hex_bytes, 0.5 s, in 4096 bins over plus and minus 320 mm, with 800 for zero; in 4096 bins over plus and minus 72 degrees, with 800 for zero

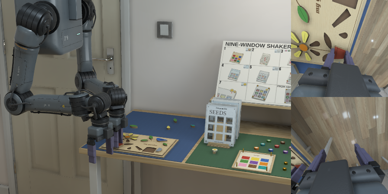R -172 656 1580, 0 100 0, -55 0 -84, 94. L -125 694 1810, 0 100 0, -36 0 -93, 33. Base. Camera 720, 0 26 97, 100 0 0

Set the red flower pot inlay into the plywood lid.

8008008008008008000007FF8028198008008007DF800800800
